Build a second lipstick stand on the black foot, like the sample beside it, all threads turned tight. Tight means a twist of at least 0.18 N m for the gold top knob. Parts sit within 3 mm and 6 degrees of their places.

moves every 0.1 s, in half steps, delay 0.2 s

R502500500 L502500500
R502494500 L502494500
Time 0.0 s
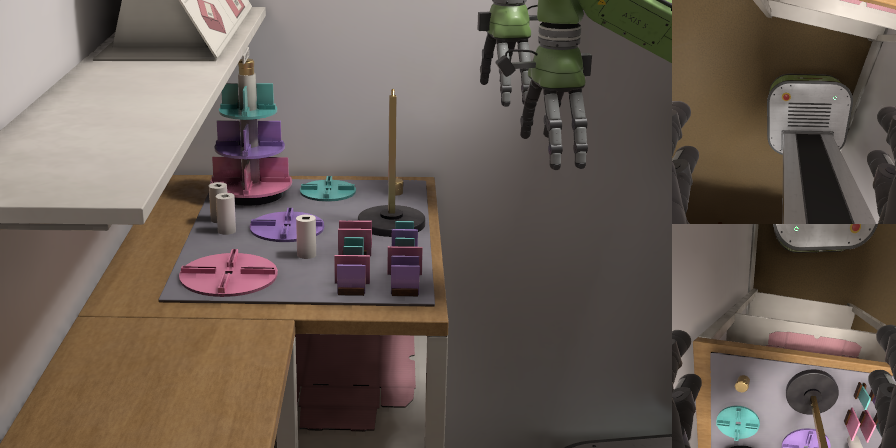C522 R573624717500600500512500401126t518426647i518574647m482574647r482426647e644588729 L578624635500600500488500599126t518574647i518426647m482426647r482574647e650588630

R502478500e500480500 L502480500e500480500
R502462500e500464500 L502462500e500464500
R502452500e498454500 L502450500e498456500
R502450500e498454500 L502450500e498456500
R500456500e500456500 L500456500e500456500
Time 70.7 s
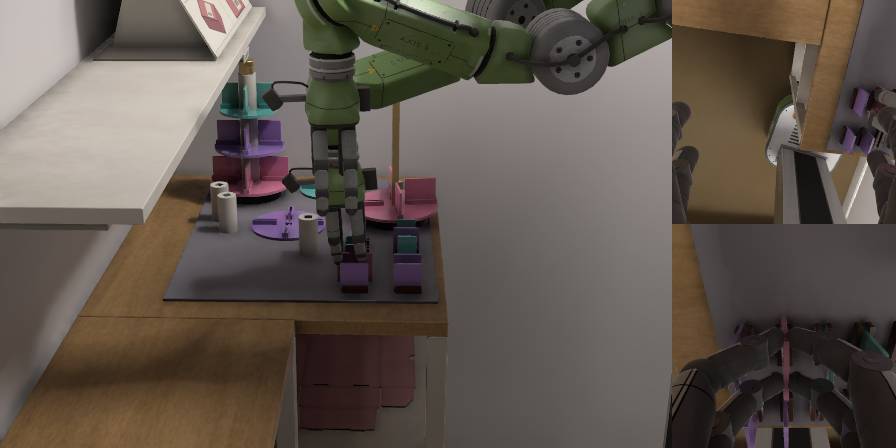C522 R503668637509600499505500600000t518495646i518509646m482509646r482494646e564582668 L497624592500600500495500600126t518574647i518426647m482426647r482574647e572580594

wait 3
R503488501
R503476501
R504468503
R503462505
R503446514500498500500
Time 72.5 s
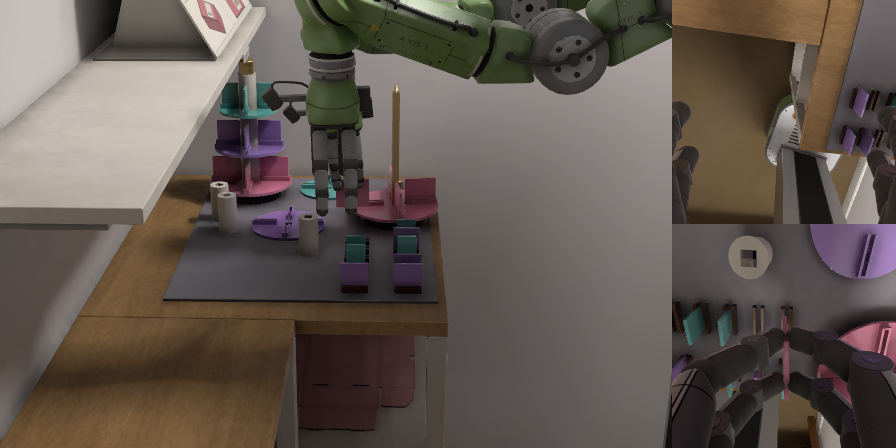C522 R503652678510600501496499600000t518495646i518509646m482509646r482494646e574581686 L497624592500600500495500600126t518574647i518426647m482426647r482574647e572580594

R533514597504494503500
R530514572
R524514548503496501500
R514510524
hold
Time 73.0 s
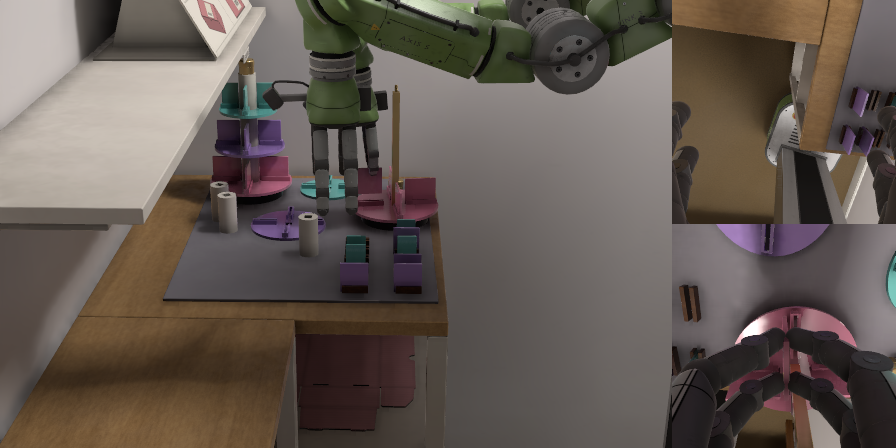C522 R510656701508600503491498600000t518495646i518509646m482509646r482494646e582584693 L497624592500600500495500600126t518574647i518426647m482426647r482574647e572580594

hold
hold
R503506501500502500500
R504514500
R504516500
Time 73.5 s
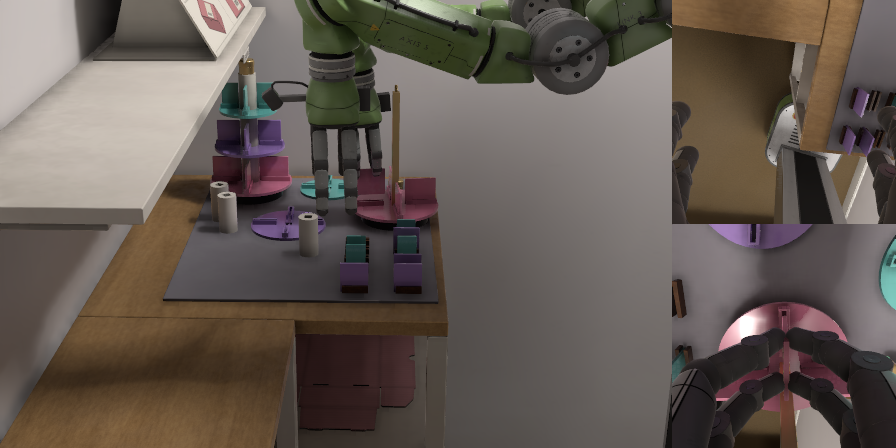C522 R511657702508600504491497600000t518495646i518509646m482509646r482494646e582584693 L497624592500600500495500600126t518574647i518426647m482426647r482574647e572580594

R503514501
R501508502
hold
hold
hold
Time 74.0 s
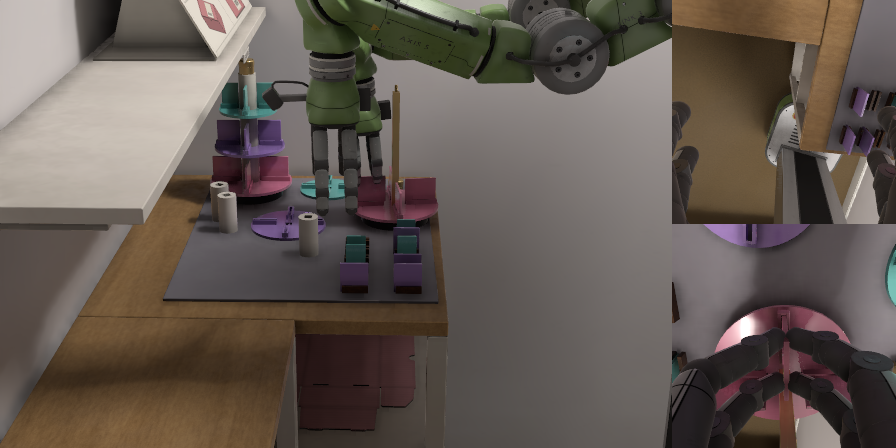C522 R511660702508600504491497600000t518495646i518509646m482509646r482494646e582585693 L497624592500600500495500600126t518574647i518426647m482426647r482574647e572580594

R502504499
R502508499
R500508500
R500506500t500510495i500484493m500486493r500513494
Rt500503499i500495498m500495498r500504498
Rt500499500i500501500m500501500r500499500
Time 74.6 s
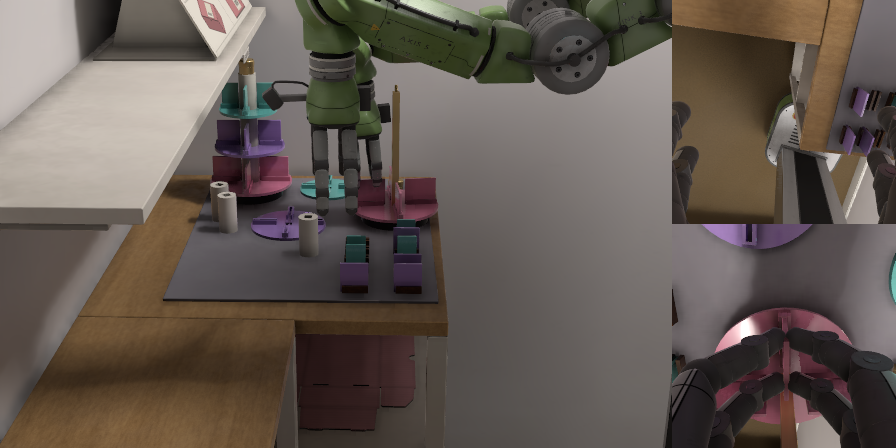C522 R511662702508600504491497600000t518495646i518509646m482509646r482494646e581586693 L497624592500600500495500600126t518574647i518426647m482426647r482574647e572580594

Rt500499500i500501500m500501500r500499500
Rt500498500i500502500m500502500r500499500
Rt500498500i500502500m500502500r500498500
Rt500493500i500506500m500506500r500494500
Rt500493500m500506500r500493500
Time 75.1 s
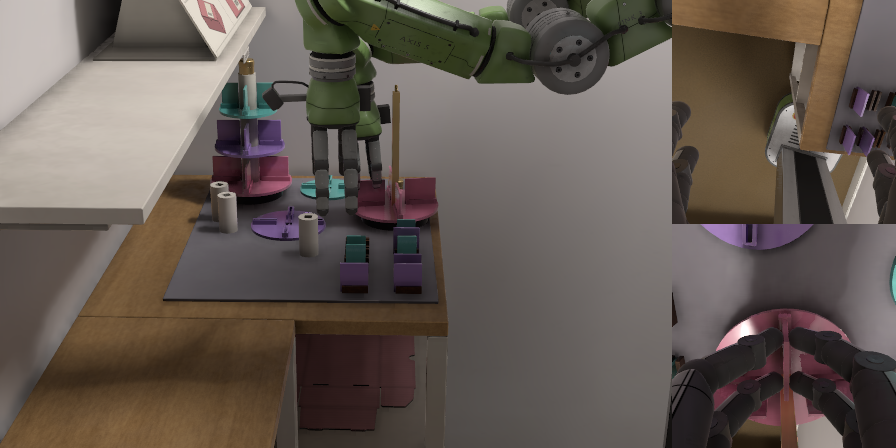C522 R511662702508600504491497600003t518492647i518511647m482511646r482492646e581586693 L497624592500600500495500600126t518574647i518426647m482426647r482574647e572580594

Ri500503500m500504500
Rm500500501
Ri500499500
Rm500499500
hold
hold
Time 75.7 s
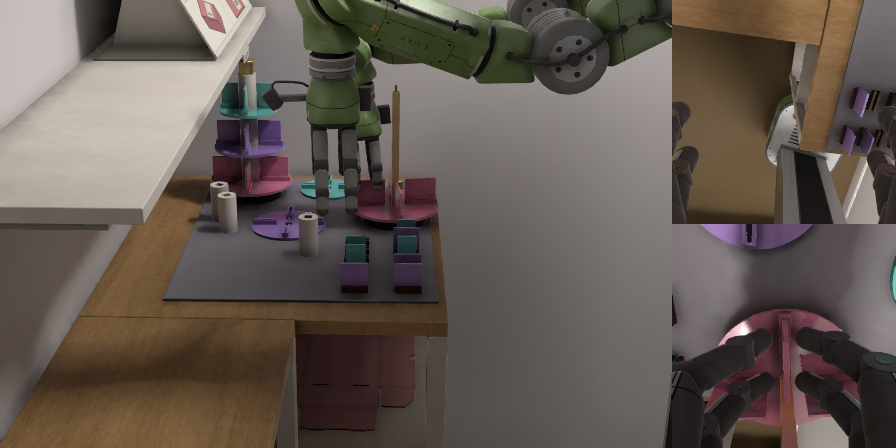C522 R511662702508600504491497600015t518485647i518516647m482515647r482485646e581586693 L497624592500600500495500600126t518574647i518426647m482426647r482574647e572580594

R501482502
R501464502498504501500t500498500i500502500m500503500r500498500
R493462495499516498500t500492500i500508500m500508500r500492500
R487472487500532496500t500487500i500513500m500513500r500487500
R478482478499550494500t500487500i500513500m500513500r500487500
R475490472497564495500
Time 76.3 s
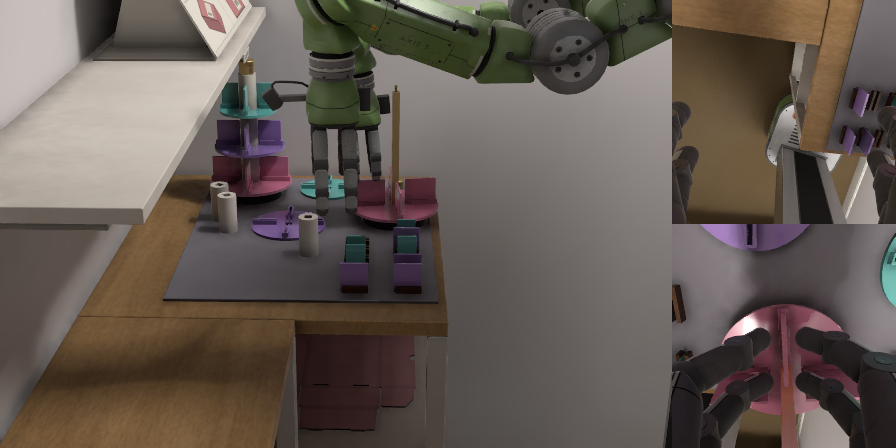C522 R510656701509600502499498600023t518480647i518519647m482519646r482481646e579584693 L497624592500600500495500600126t518574647i518426647m482426647r482574647e572580594

R476494470496574493500
R478494469495576494500
R479494468495580494500
R482496469496584496500
R484496468494586496500
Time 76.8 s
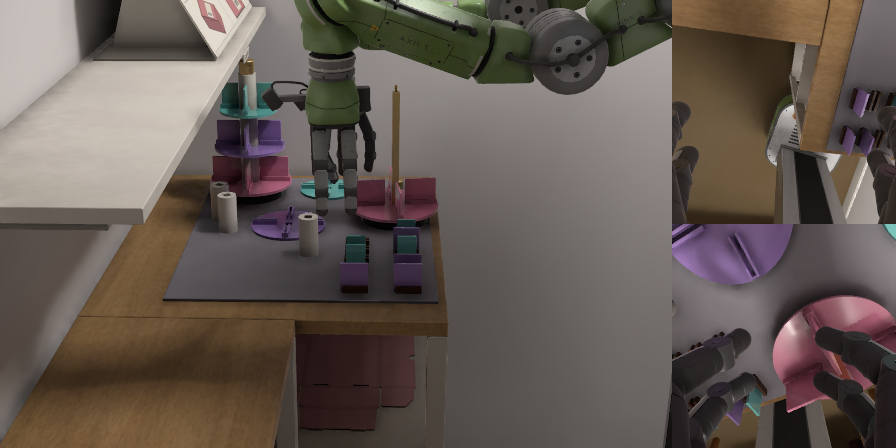C522 R503654693514599492557499582045t518469647i518530647m482530646r482470646e571583693 L497624592500600500495500600126t518574647i518426647m482426647r482574647e572580594

R484498468492586497500
R487498469490586498500
R488498468491586500500
R491498469491588500500
R491498469491588500500
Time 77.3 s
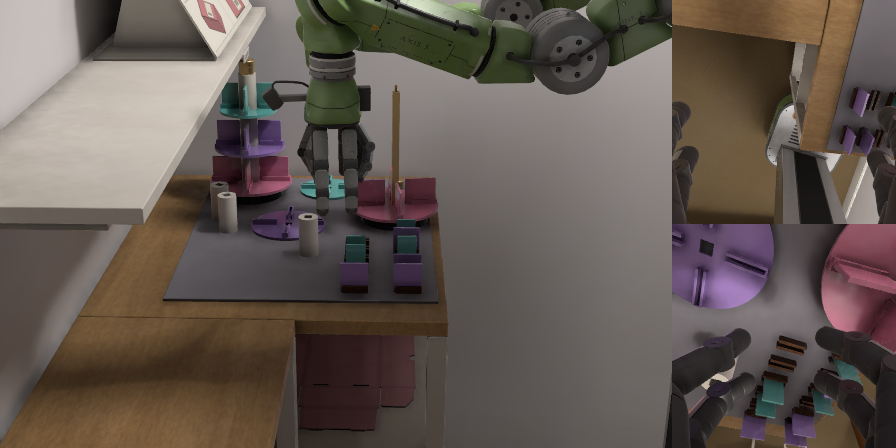C522 R498653685507598479596499527045t518469647i518530647m482530646r482470646e571587693 L497624592500600500495500600126t518574647i518426647m482426647r482574647e572580594

R493498468492588502500
R492498466493586504500
R495502467493586504500
R495502467494588505500
R494504465495588507500
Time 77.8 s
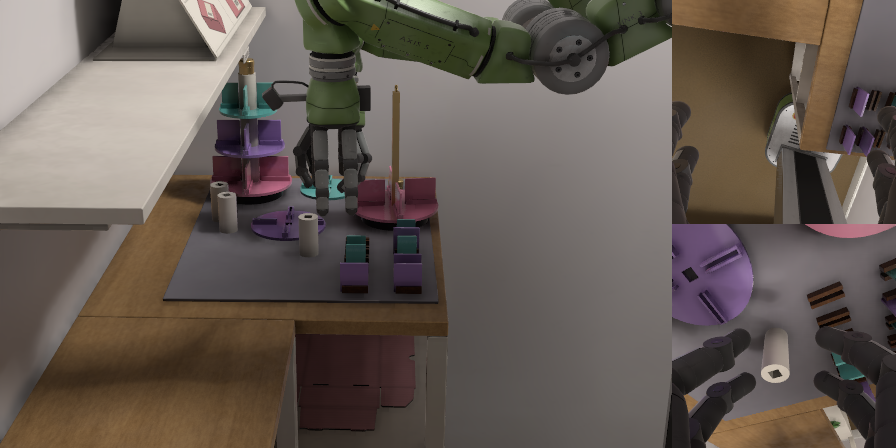C522 R495653676484596475583499444045t518469647i518530647m482530646r482470646e583595690 L497624592500600500495500600126t518574647i518426647m482426647r482574647e572580594

R494506465496586506500
R493510468496582506500
R494516470496576506500
R492518475498560505500
R496520484500542504500
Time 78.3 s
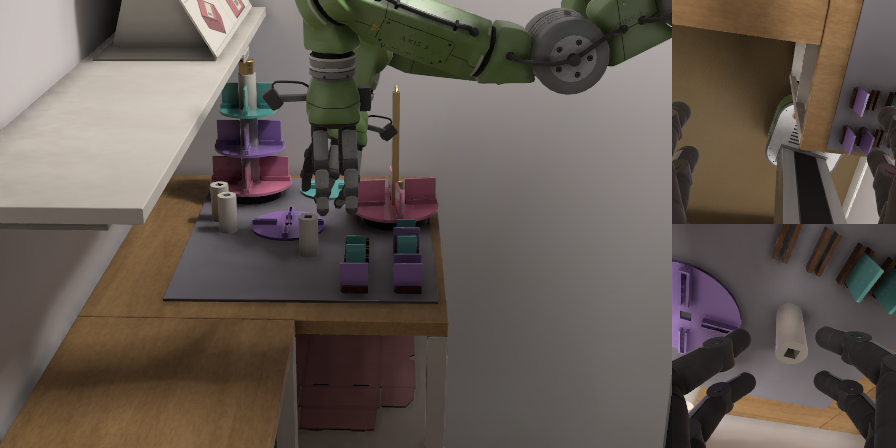C522 R492655667466594492521500402045t518469647i518530647m482530646r482470646e589599686 L497624592500600500495500600126t518574647i518426647m482426647r482574647e572580594

R498514492499524503500
hold
hold
hold
hold
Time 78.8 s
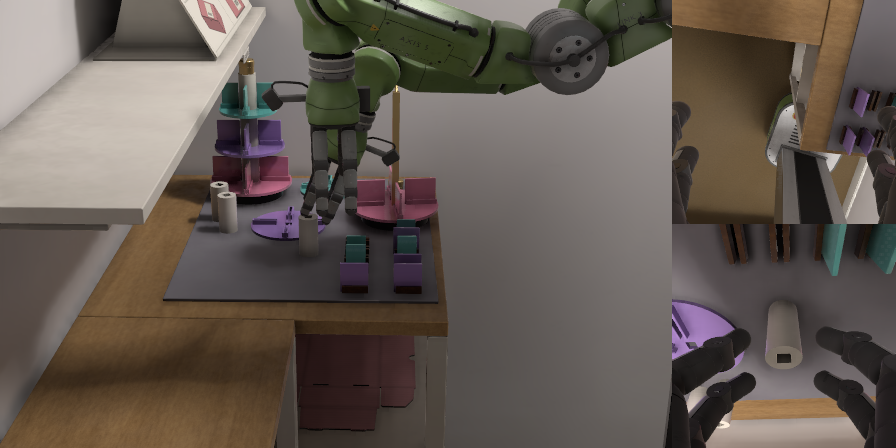C522 R491659664463593501494499400045t518469647i518530647m482531646r482470646e589599684 L497624592500600500495500600126t518574647i518426647m482426647r482574647e572580594

R505508502502498499500
R505518502502496499500
R504524500
R503522501
R503520501
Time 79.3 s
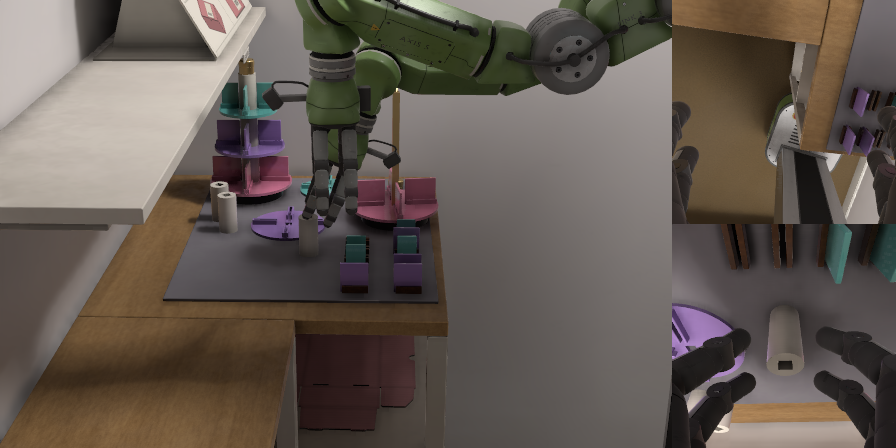C522 R491661664463593502496500400045t518469647i518530647m482531646r482470646e589600684 L497624592500600500495500600126t518574647i518426647m482426647r482574647e572580594

R503516501
hold
hold
hold
Rt500507500i500494500m500495500r500505500
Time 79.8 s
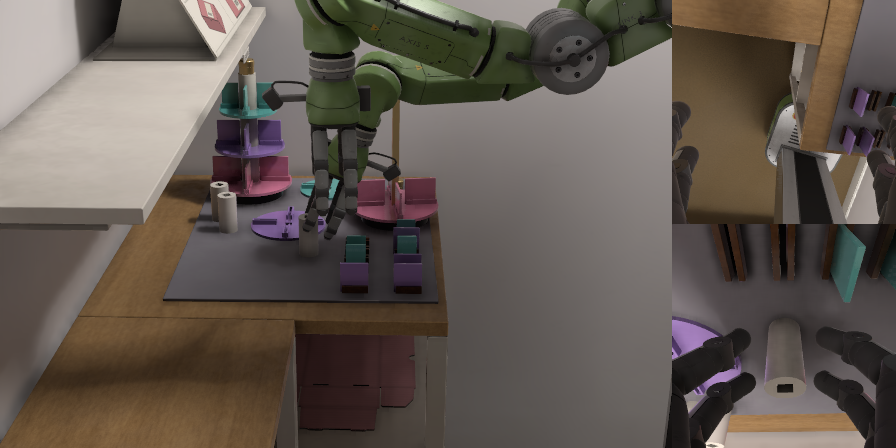C522 R491666664463593501496500400045t518469647i518530647m482531646r482470646e589600684 L497624592500600500495500600126t518574647i518426647m482426647r482574647e572580594

Rt500511500i500489500m500489500r500511500
Rt500505499i500493499m500494499r500506499
Rt500515495i500479493m500479493r500521493
Rt500503500i500497500m500500501r500500501
Rt500509498i500489497m500487497r500513497
Rt500513494i500482492m500474489r500526489
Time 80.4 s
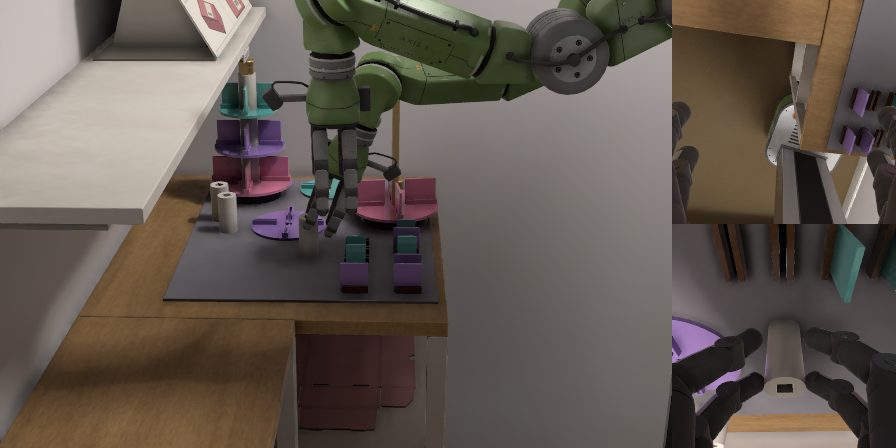C522 R491666664463593501496500400016t518483645i518515644m482522645r482479645e589600684 L497624592500600500495500600126t518574647i518426647m482426647r482574647e572580594

Rt500517492i500476488m500469486r500531486
Rt500492503i500510504m500497500r500502500
Rr500502501
Ri500515506m500497501r500503501
R503500501m500495500
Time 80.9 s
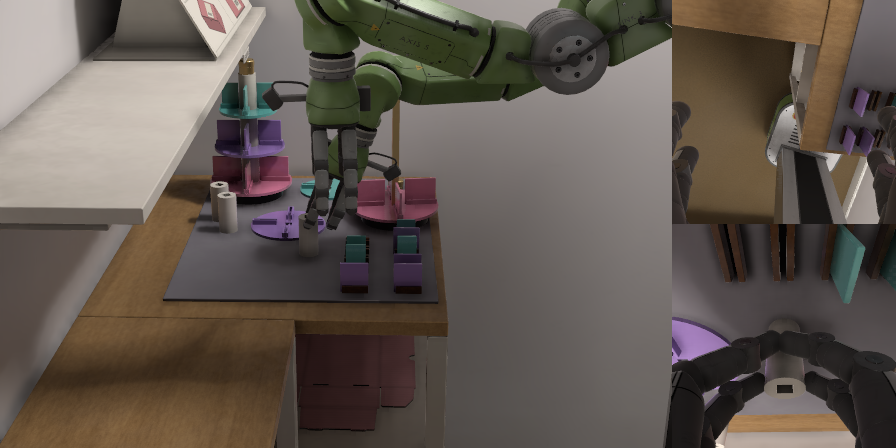C522 R491666664463593501496500400000t518491642i518504641m482521646r482479646e589600684 L497624592500600500495500600126t518574647i518426647m482426647r482574647e572580594

Rr500505500
Rm500494499r500505499
R503498501m500493498r500506498
R503486501
R504470503m500492498r500507498
R505444506
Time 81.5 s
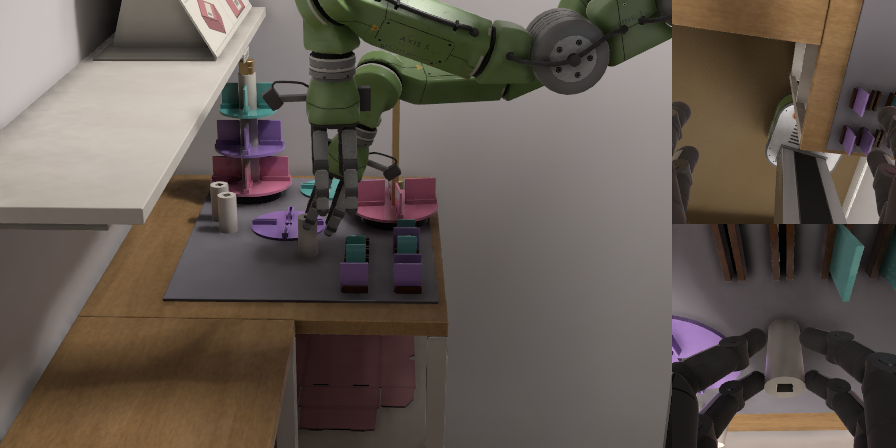C522 R491665664463593501496500400022t518481646i518519647m482522648r482478648e589600684 L497624592500600500495500600126t518574647i518426647m482426647r482574647e572580594

R510422511500498500500r500508497
R519402520m500491497
R528388529500498500500r500509497
R534384537500496500500m500490497r500509497
R539386543m500490497r500510497
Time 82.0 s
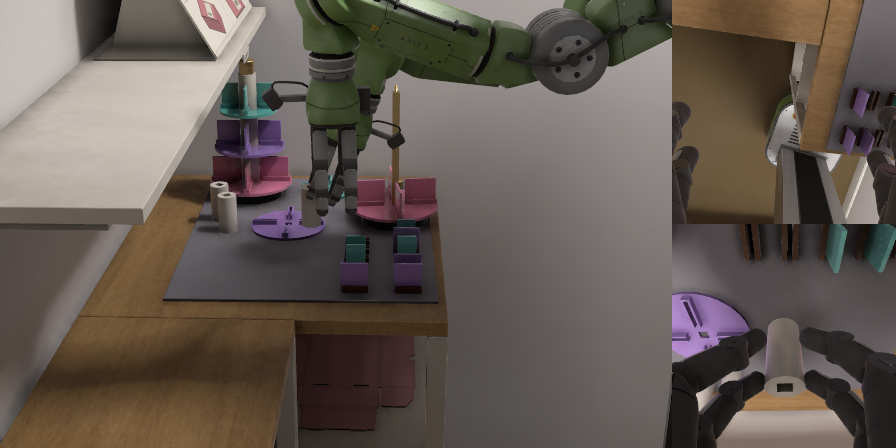C522 R494647667463593501497500400022t518481646i518519647m482522647r482478647e593598685 L497624592500600500495500600126t518574647i518426647m482426647r482574647e572580594

R545388549502496499500
R551392553502496499500m500489496r500511496
R556396557502496499500
R560402562500494500500r500512496
R567414567500494500500m500488496
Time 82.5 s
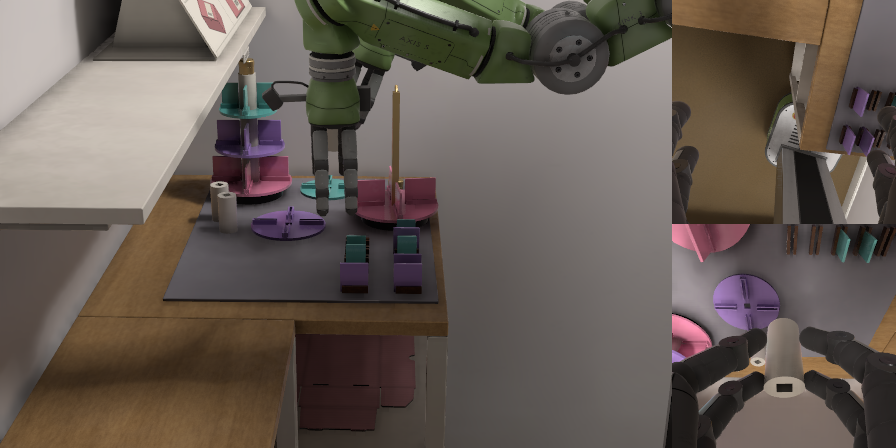C522 R504621678462593500501500400022t518481646i518519647m482521647r482478647e597594688 L497624592500600500495500600126t518574647i518426647m482426647r482574647e572580594

R573430573501494497500r500513496
R574456575501496497500
R569480570502496499500m500487496e552482501
R556500554502496499500r500514496e546492497
R539508537m500486496e531498495
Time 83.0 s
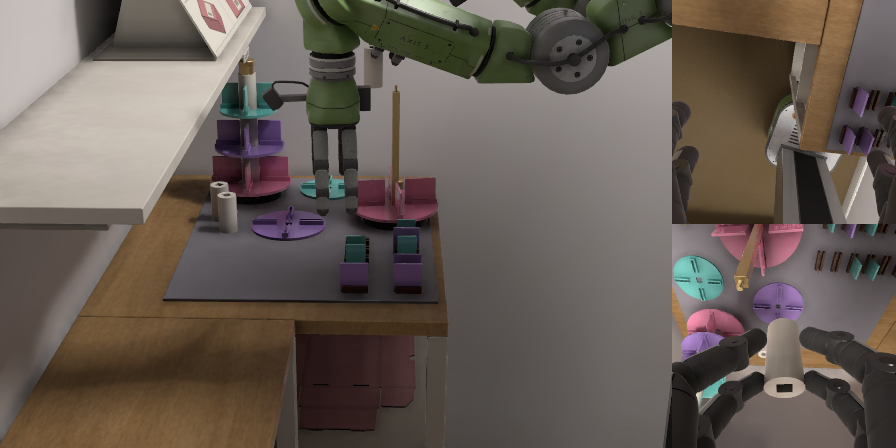C522 R521601695462593497506499400022t518481646i518519647m482521647r482478647e608587691 L497624592500600500495500600126t518574647i518426647m482426647r482574647e572580594

R521510519r500515496e514500497
Rm500486495e504498500
R503500501m500485495r500516495
hold
R503500501m500484495
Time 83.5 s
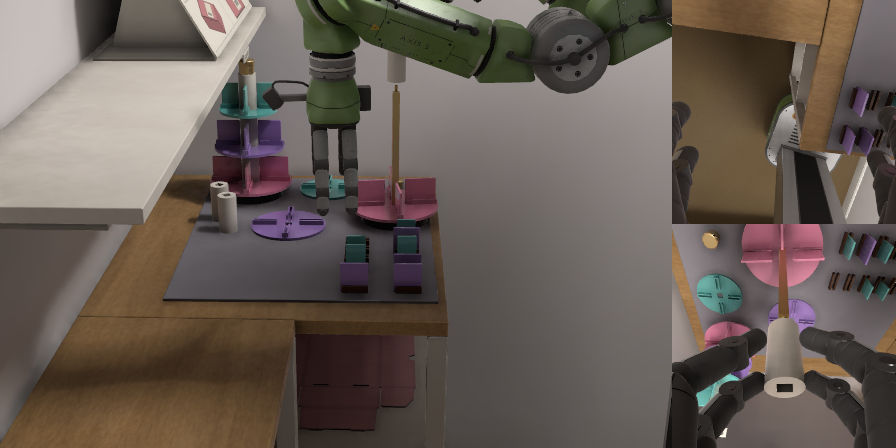C522 R529602704463593497508500400022t518481646i518519647m482521647r482479647e615586690 L497624592500600500495500600126t518574647i518426647m482426647r482574647e572579594

R504508500r500516495
R504518500500502500500m500484494r500517494
R504524498m500483494
R502522499
R503520501r500518494
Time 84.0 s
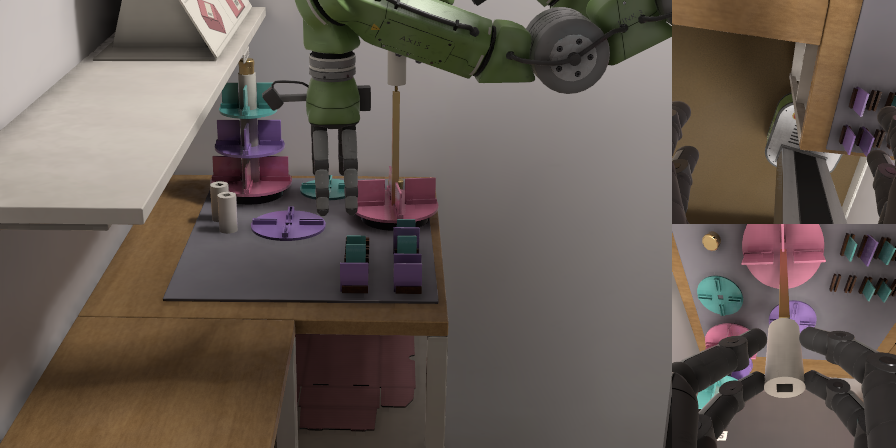C522 R530605704463593498507500400022t518481646i518519647m482521647r482479647e616588690 L497624592500600500495500600126t518574647i518426647m482426647r482574647e572579594

R503518501m500482494
hold
Rr500519493
Rm500481493
R502500499
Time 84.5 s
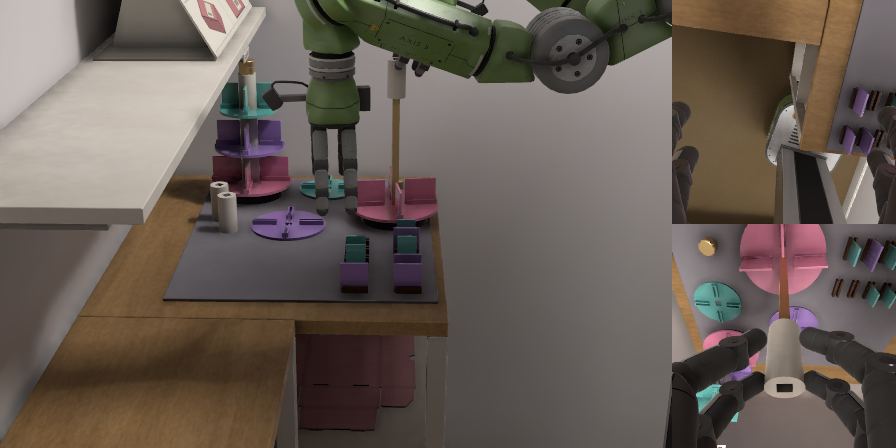C522 R529609704463593498507500400022t518481646i518519647m482521647r482479647e617590689 L497624592500600500495500600126t518574647i518426647m482426647r482574647e572579594

R502502499r500520493
R503510501m500480493
R503522501r500520492
R503542501r500521492
R504558498
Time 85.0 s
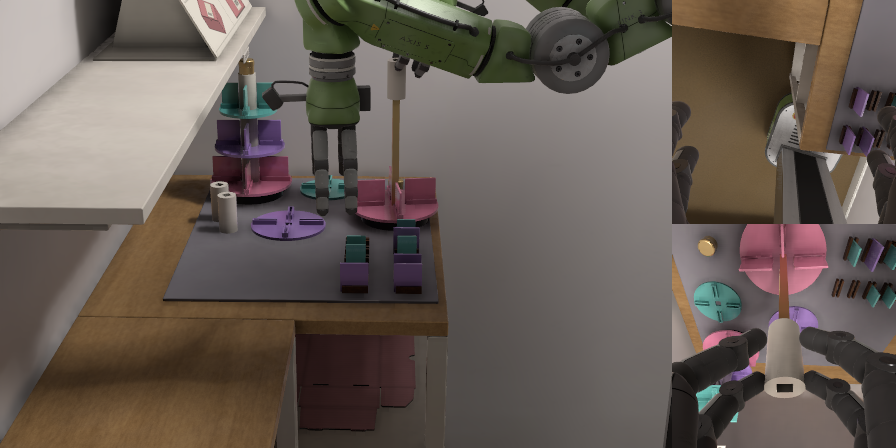C522 R529611704463593498507500400022t518481646i518519647m482521647r482479647e618591689 L497624592500600500495500600126t518574647i518426647m482426647r482574647e572579594

R504570498500500500500m500479492
R503578501
R503582501m500478492
R504580498500500500500r500522491
R504576498
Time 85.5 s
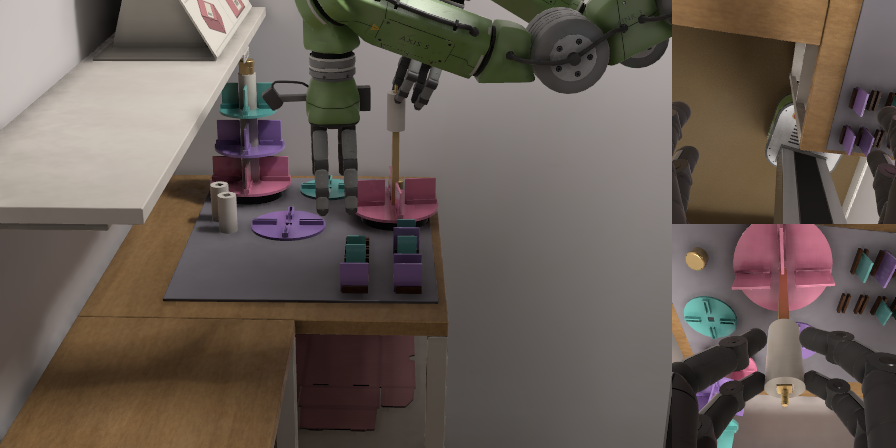C522 R529626704464593497507500400022t518481646i518519647m482521647r482479647e622595688 L497624592500600500495500600126t518574647i518426647m482426647r482574647e572579594

R504570500
R504548500m500477491
R502522499r500523491
R502508499
R503506501m500476491
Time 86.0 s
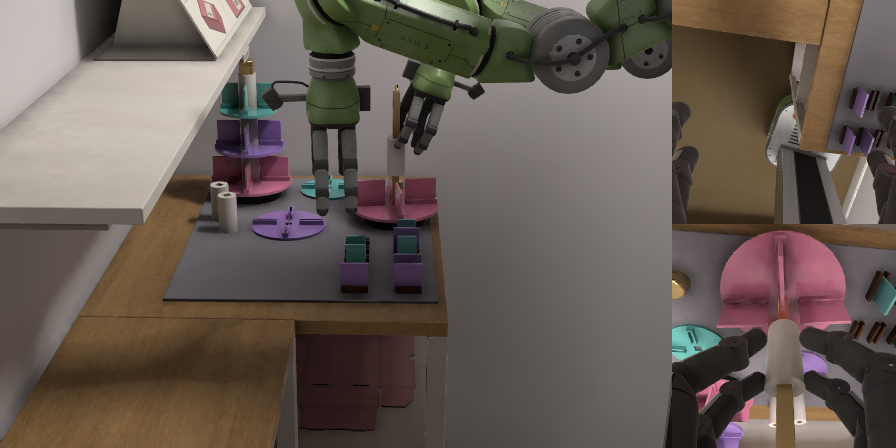C522 R529645704464593497507500400022t518481646i518519647m482521647r482479647e626599687 L497624592500600500495500600126t518574647i518426647m482426647r482574647e572579594

R503508501r500524490
R502508499
R502506499m500476490
R502506499m500475490
hold
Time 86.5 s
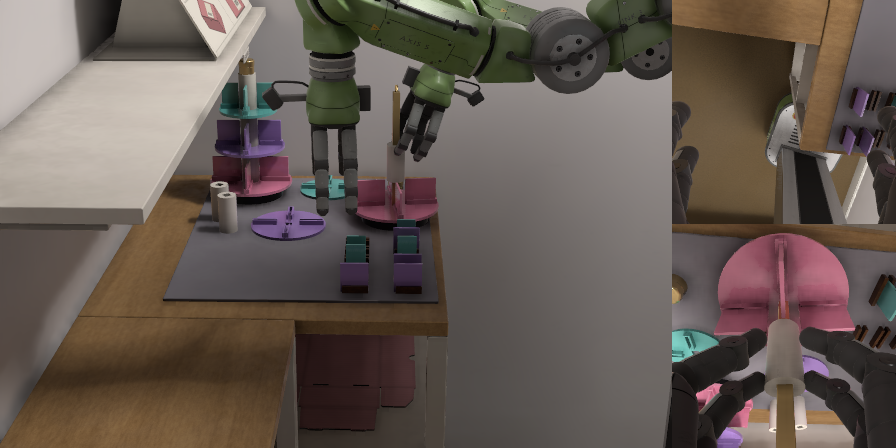C522 R529647704464593497507500400022t518481646i518519647m482521647r482479647e626599687 L497624592500600500495500600126t518574647i518426647m482426647r482574647e572579594

Rr500525490
R504498500m500474490
Rr500525489
Rm500474489
R503502501r500526489
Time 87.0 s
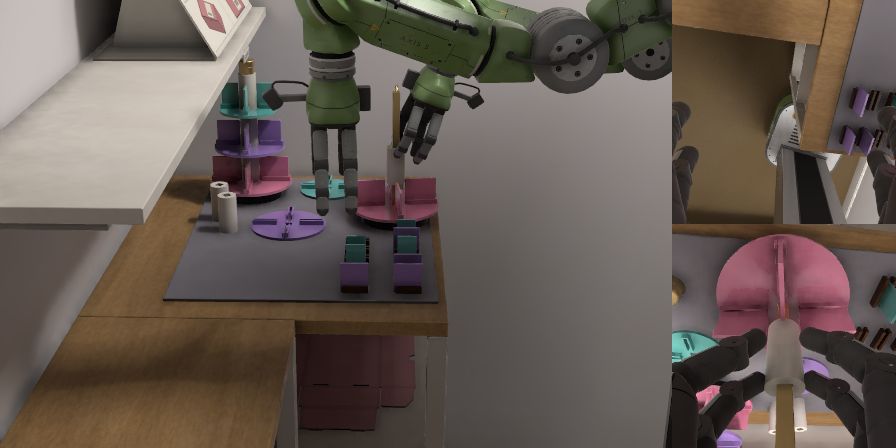C522 R529648704464593497507500400022t518481646i518519647m482521647r482479647e627599687 L497624592500600500495500600126t518574647i518426647m482426647r482574647e572579594

R503518501500502500500m500473489
R503534501
R502542499
R502540499
R503528501500500500500m500472488r500527488
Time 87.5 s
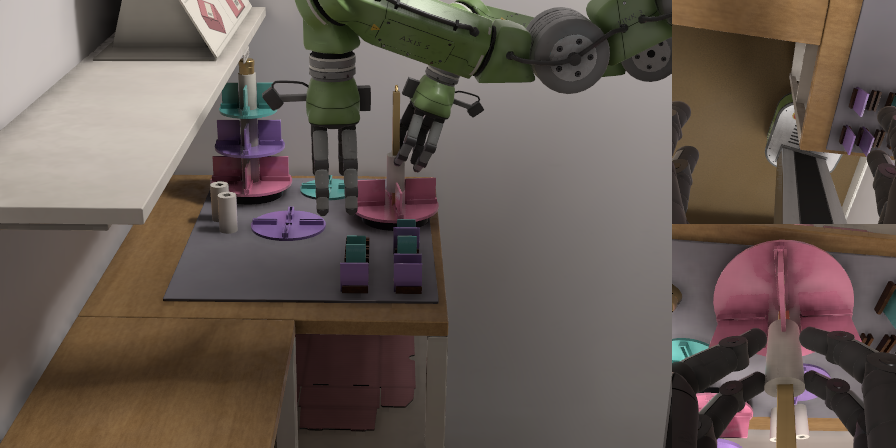C522 R529653704464593498506500400022t518481646i518519647m482521647r482479647e627600687 L497624592500600500495500600126t518574647i518426647m482426647r482574647e572579594

R503516501
R502506499
hold
Rr500528488
R503500501m500471487
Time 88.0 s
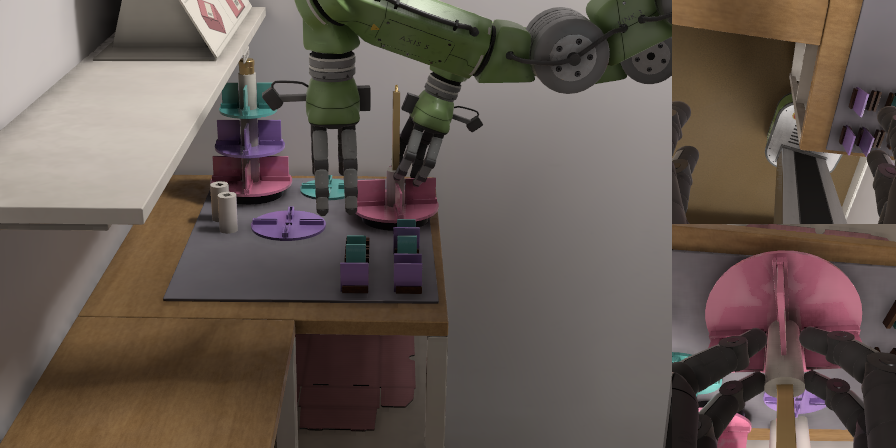C522 R529659704464593498506500400022t518481646i518519647m482521647r482479647e627601687 L497624592500600500495500600126t518574647i518426647m482426647r482574647e572579594

Rt500497500i500503500m500474488r500525488
Rt500491500i500509500m500480490r500519490
Rt500489500i500511500m500484491r500515491
Rt500492500m500486492r500513492
Rm500488493r500512494
Rm500489495r500510495
Rm500491496r500509496
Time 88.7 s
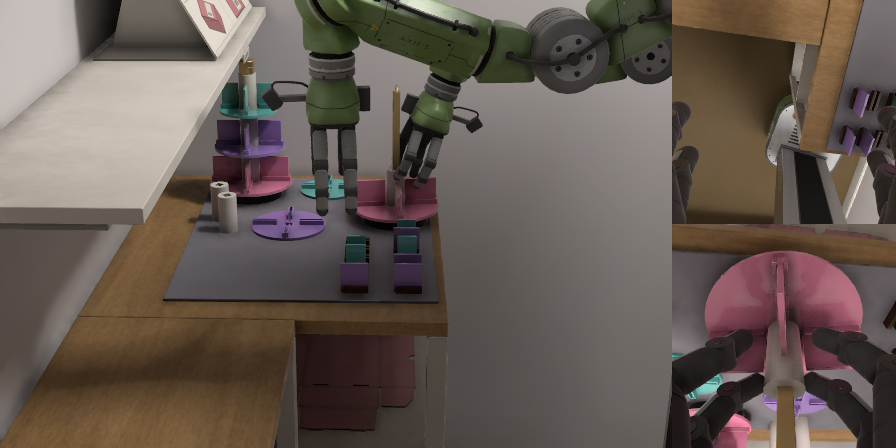C522 R529659704464593498506500400043t518470647i518529647m482521644r482479644e627601687 L497624592500600500495500600126t518574647i518426647m482426647r482574647e572579594

Rm500492497r500507497
Rm500494498r500506498
Rm500495499r500504499
Rm500497499r500503500
Rm500498500r500501501
Rm500500501r500500501
Rm500501501r500499501
Rm500502501r500497501
Rm500503501r500495501
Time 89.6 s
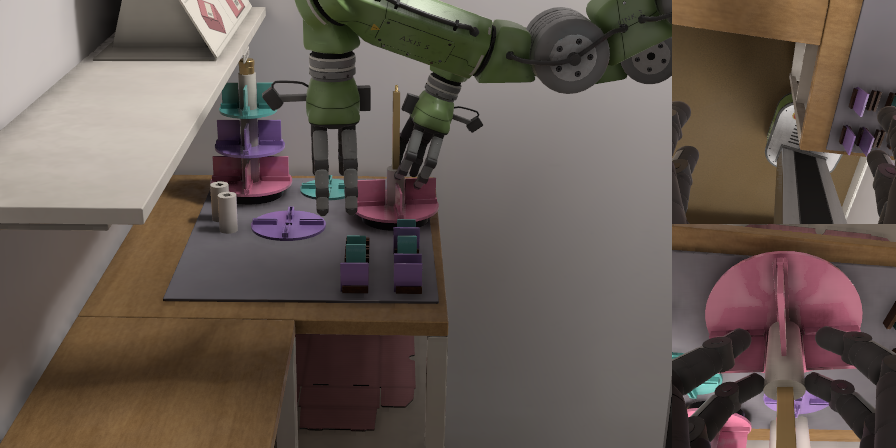C522 R530659704464593498506500400045t518470647i518530647m482523645r482477645e627601687 L497624592500600500495500600126t518574647i518426647m482426647r482574647e572579594

Rm500506501r500494501
Rm500506501r500495501
R502496499
R502480499
R506466499t500503500i500497500m500497500r500503500
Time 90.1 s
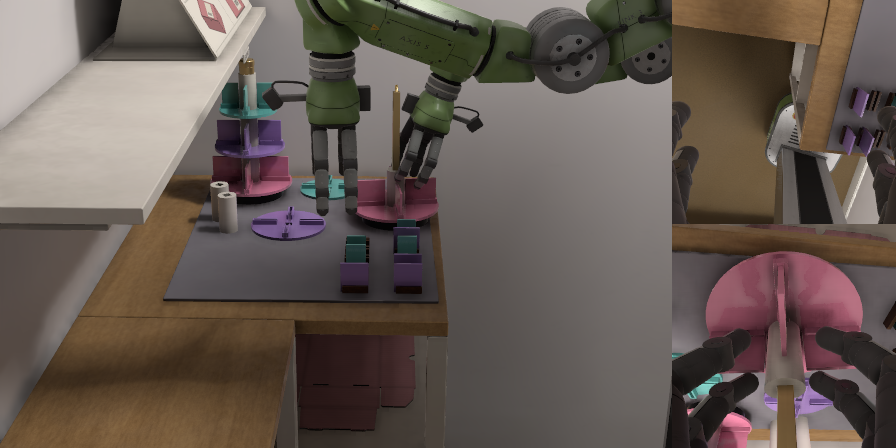C522 R530659704464593498506500400045t518470647i518530647m482528646r482471646e627601687 L497624592500600500495500600126t518574647i518426647m482426647r482574647e572579594

R524460495501506497500t500508500i500491500m500491500r500509500
R544464489500512496500t500503499i500496499m500496499r500504499
R556470469501518493500t500513496i500481494m500482494r500519494
R553478449499522489500t500503500i500497500m500497500r500503500
R522490433498520487500t500502501i500498501m500498501r500502501
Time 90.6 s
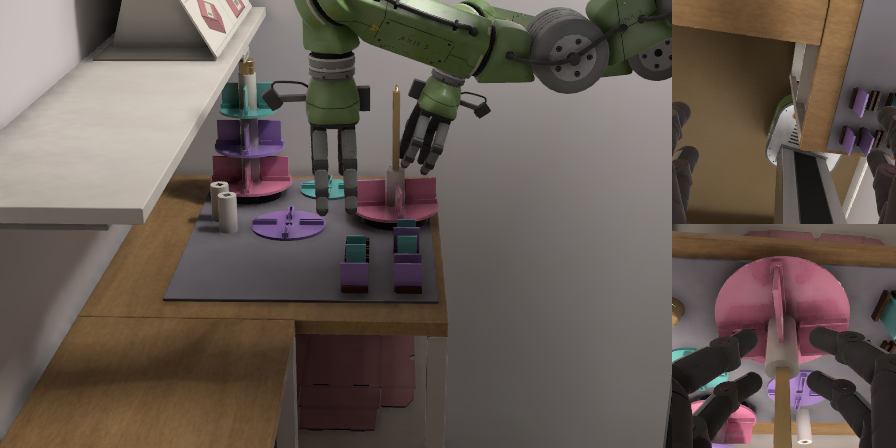C522 R534651703465594499502500400034t518475646i518525647m482524646r482476647e631599687 L497624592500600500495500600126t518574647i518426647m482426647r482574647e572579594

R483498426498516487500t500498502m500505503
R435508429499508485500t500510497i500485495m500486495r500515495
R400516439498502483500t500501501i500499501m500500501r500500501
R377522461496498484500t500505499i500493498m500493498r500507498
R368528483497494486500t500496502i500507503m500507503r500492503
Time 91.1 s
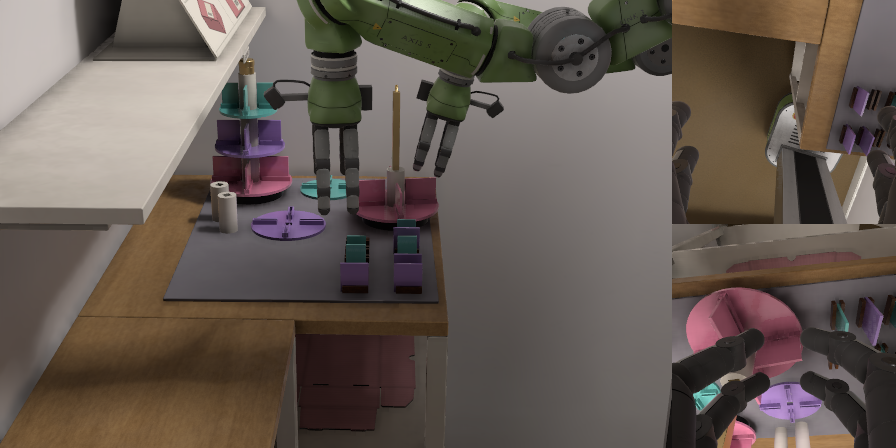C522 R535649687476597504487501401021t518481646i518517645m482518645r482483645e626599692 L498624592500600500495500600126t518574647i518426647m482426647r482574647e572579594

R370534509498492487500
R377538531496492488500
R394544551497492490500
R413546559498494492500
R443546551500496496500i500501500
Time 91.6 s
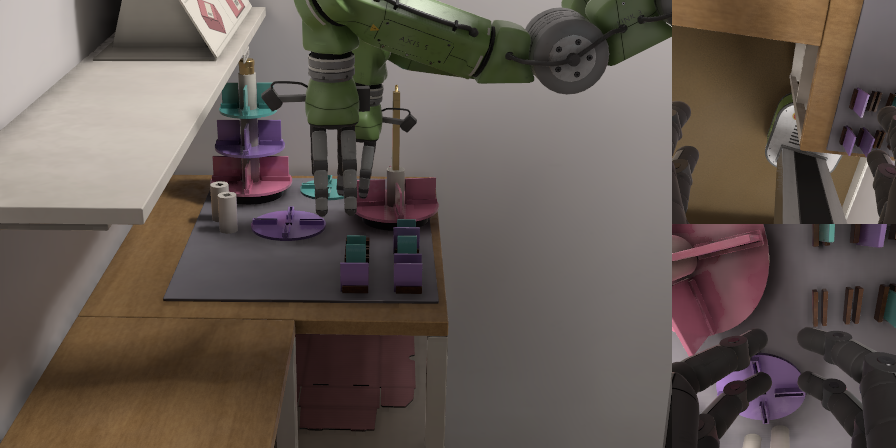C522 R499659685491600501492501400021t518481647i518518647m482519646r482481647e579595689 L497624592500600500495500600126t518574647i518426647m482426647r482574647e572579594

R467540537499498498500
R489526519
R499508507
hold
hold
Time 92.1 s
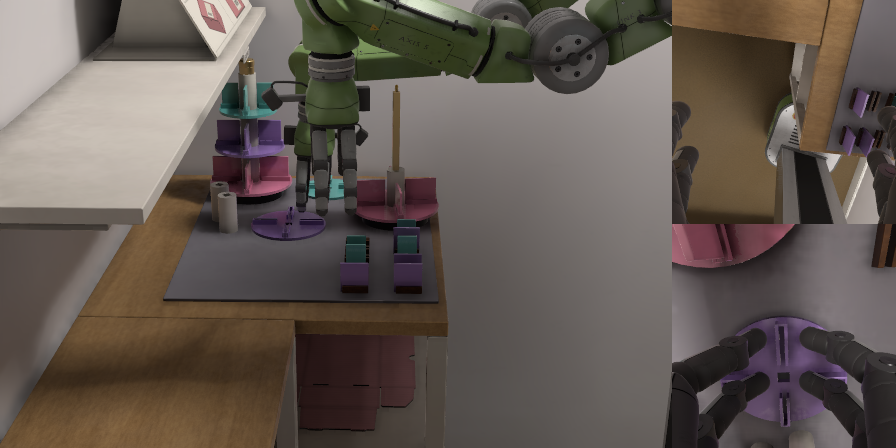C522 R488669694496600500494500400022t518481647i518519647m482519647r482481647e567591692 L497624592500600500495500600126t518574647i518426647m482426647r482574647e572579594

hold
hold
R501502502
R501502502
hold
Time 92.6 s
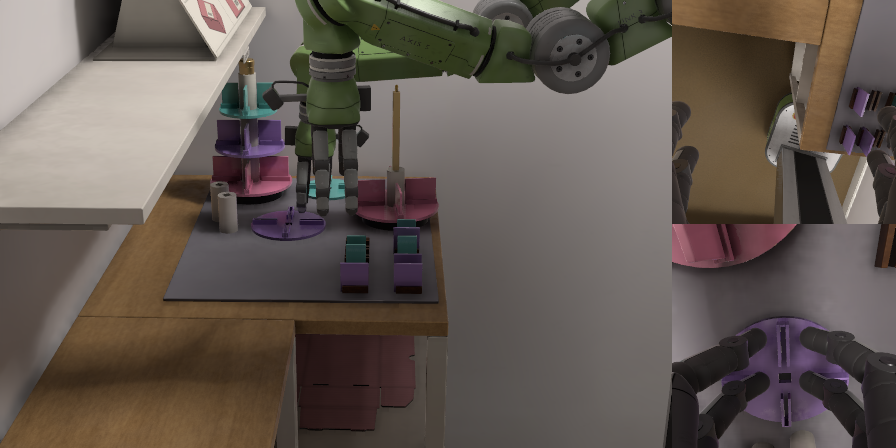C522 R488669694495600501494500400022t518481647i518519647m482519647r482481647e567591692 L497624592500600500495500600126t518574647i518426647m482426647r482574647e572579594

hold
hold
R503508501500498500500
R503516501
R504520500
R503520501
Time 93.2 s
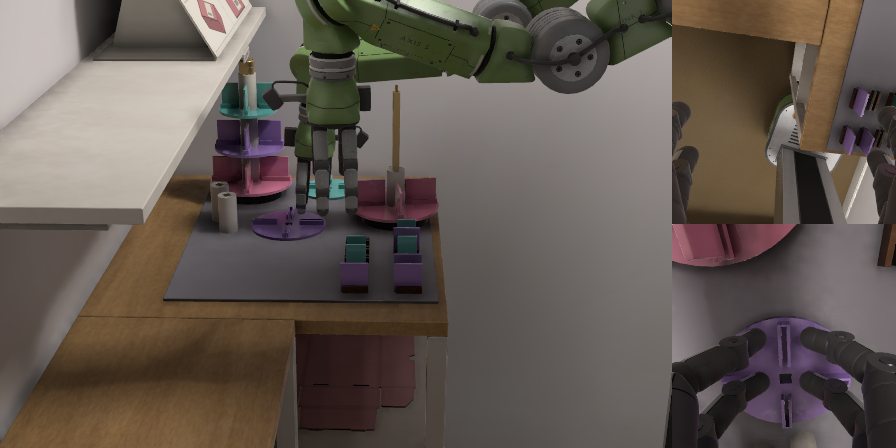C522 R488670694495600501495500400022t518481647i518519647m482519647r482481647e567591692 L497624592500600500495500600126t518574647i518426647m482426647r482574647e572579594

R503518501
R502514499
R502508499
hold
hold
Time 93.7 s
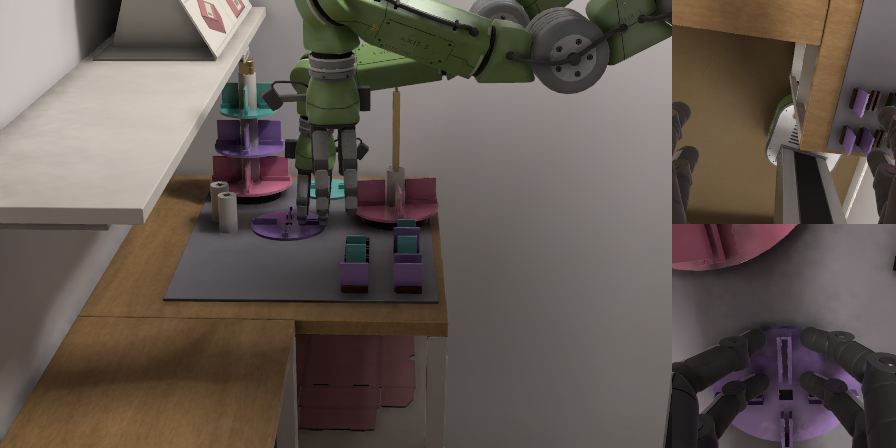C522 R488675694495600501495500400022t518481647i518519647m482519647r482481647e565591692 L497624592500600500495500600126t518574647i518426647m482426647r482574647e572579594

Rt500503500i500497500m500497500r500503500
Rt500505500i500495500m500495500r500505500
Rt500505500r500505500
Rt500505500i500495500m500495500r500506500
Rt500505500i500495500m500495500r500506500
Rt500505500i500495500m500495500r500506500
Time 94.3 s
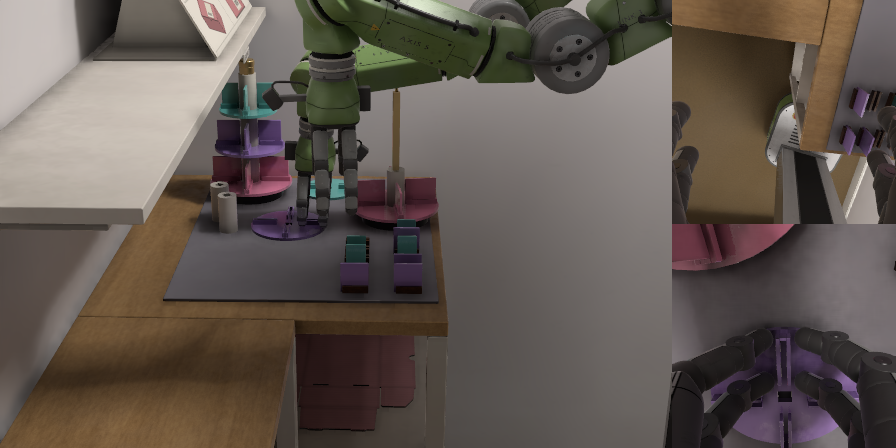C522 R488675694495600501495500400012t518486647i518514647m482514647r482486647e565591692 L497624592500600500495500600126t518574647i518426647m482426647r482574647e572579594

Rt500501500i500495500m500495500r500503500
Rt500506497i500492496m500492496r500509496
Rt500516492i500477488m500477488r500523487
Rt500526485i500466478m500466478r500536477
Rt500527484i500464476m500464476r500537475
hold
